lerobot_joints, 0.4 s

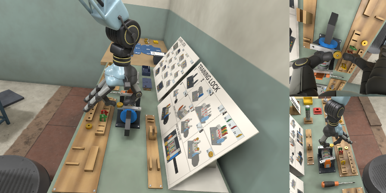R joints 34 45 42 108 -43 44 -151, 694 -28 98, 0 0 -100, -100 -6 0, 26, tips 0 -26 157, 30 124 157, 0 24 160, -30 123 158. Torso joints 518. Camera 637 -550 487, 24 80 -54, 97 -21 12
{"j1.pos": 33.9, "j2.pos": 44.9, "j3.pos": 42.2, "j4.pos": 108.0, "j5.pos": -43.2, "j6.pos": 44.4, "j7.pos": -151.0, "grip.pos": 17, "thumb_x.pos": 0.0, "thumb_y.pos": -25.7, "thumb_z.pos": 157.4, "index_x.pos": 30.3, "index_y.pos": 124.3, "index_z.pos": 157.1, "middle_x.pos": 0.0, "middle_y.pos": 24.0, "middle_z.pos": 160.2, "ring_x.pos": -30.3, "ring_y.pos": 123.3, "ring_z.pos": 158.3, "t1.pos": 518.2}

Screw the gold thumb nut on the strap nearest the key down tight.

{"j1.pos": 33.9, "j2.pos": 44.7, "j3.pos": 42.3, "j4.pos": 108.2, "j5.pos": -43.0, "j6.pos": 44.4, "j7.pos": -150.8, "grip.pos": 18, "thumb_x.pos": 0.0, "thumb_y.pos": -26.9, "thumb_z.pos": 157.7, "index_x.pos": 30.3, "index_y.pos": 124.1, "index_z.pos": 157.2, "middle_x.pos": 0.0, "middle_y.pos": 24.3, "middle_z.pos": 160.3, "ring_x.pos": -30.3, "ring_y.pos": 124.3, "ring_z.pos": 157.6, "t1.pos": 518.2}
